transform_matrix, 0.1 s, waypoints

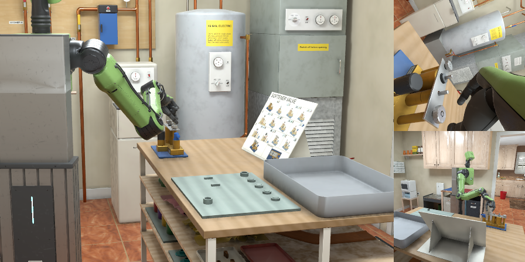R 588 -444 980, 15 -58 -80, 98 1 18, 21, tips 15 21 124, 15 72 125, 6 44 74, -10 40 66. Base. Camera -1959 -490 1401, 98 -2 -18, -2 -100 0
matrix: 0.100 0.983 0.151 0.588 0.812 0.007 -0.584 -0.444 -0.575 0.181 -0.798 0.980; gripper: 0.021; thumb: 0.015 0.021 0.124; index: 0.015 0.072 0.125; middle: 0.006 0.044 0.074; ring: -0.010 0.040 0.066
base: 0.000 0.000 0.000

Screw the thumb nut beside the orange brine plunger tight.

matrix: 0.045 0.982 0.185 0.588 0.782 0.081 -0.619 -0.443 -0.622 0.172 -0.764 0.979; gripper: 0.022; middle: 0.007 0.044 0.073
